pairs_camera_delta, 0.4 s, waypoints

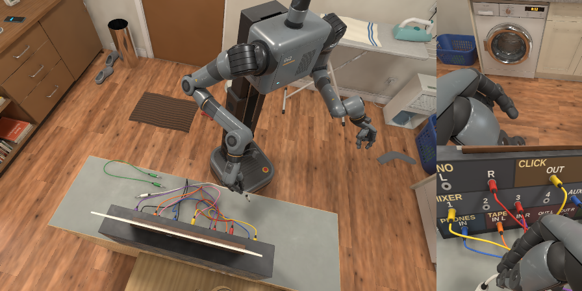R 91 183 973, 42 68 60, -68 67 -29, 0, tips 18 39 125, 24 52 125, 6 45 63, -14 43 56. L 684 1 1106, -5 91 40, -96 6 -26, 12, tips 17 -27 123, 25 -66 125, 6 -44 75, -13 -40 67. Base. Camera 1076, 5 -52 -85

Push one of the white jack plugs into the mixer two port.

R: position x=+29 y=+50 z=+28 rotation rx=-0.1 ry=+1.2 rz=+1.9 thumb thumb_x=+1 thumb_y=+14 thumb_z=-5 index index_x=-1 index_y=-14 index_z=-6 middle middle_x=+0 middle_y=+0 middle_z=+0 ring ring_x=+0 ring_y=+0 ring_z=+0 | L: position x=+0 y=+0 z=+0 thumb thumb_x=+0 thumb_y=+1 thumb_z=+0 index index_x=+0 index_y=+0 index_z=+0 middle middle_x=+0 middle_y=+0 middle_z=-1 ring ring_x=+0 ring_y=+0 ring_z=+0 | base forward=+0 left=+0 turn_left=+0.0
